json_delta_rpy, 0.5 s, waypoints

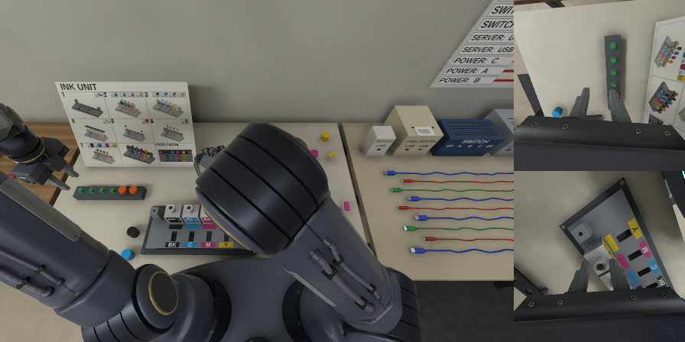R 329 94 900, 0 0 -100, -88 48 0, 32. L 378 527 974, 0 0 -100, 99 -17 0, 32. Base. Head 0 57. Camera 42 3 1544, 54 0 -84, 0 -100 0

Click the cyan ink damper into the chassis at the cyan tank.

{"right": {"position": {"x": 43.5, "y": -54.8, "z": 23.2}, "rotation": {"roll": 0.0, "pitch": 0.1, "yaw": 9.1}, "grip": 0.26}, "left": {"position": {"x": 0.1, "y": -0.2, "z": 0.0}}}
